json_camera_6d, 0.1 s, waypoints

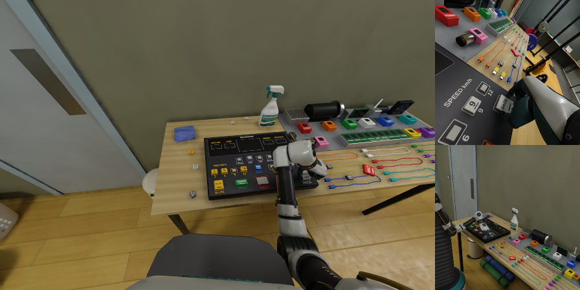R 392 129 661, 3 66 75, 99 -10 5, 18, tips 14 24 124, 15 70 125, 6 45 63, -10 43 56, -22 42 51. Base. Camera 650, 0 -67 -75
{"arm": {"position": [0.392, 0.129, 0.661], "rotation": [-0.106, -0.748, 0.655, 0.994, -0.097, 0.050], "gripper": 0.018, "thumb": [0.014, 0.024, 0.124], "index": [0.015, 0.070, 0.125], "middle": [0.006, 0.045, 0.063], "ring": [-0.010, 0.043, 0.056], "little": [-0.022, 0.042, 0.051]}, "base": [0.000, 0.000, 0.000]}

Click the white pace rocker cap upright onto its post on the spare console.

{"arm": {"position": [0.392, 0.130, 0.661], "rotation": [-0.106, -0.748, 0.656, 0.994, -0.096, 0.051], "gripper": 0.004, "thumb": [0.014, 0.025, 0.124], "index": [0.015, 0.069, 0.125], "middle": [0.006, 0.045, 0.062], "ring": [-0.010, 0.043, 0.056], "little": [-0.022, 0.042, 0.051]}, "base": [0.000, 0.000, 0.000]}
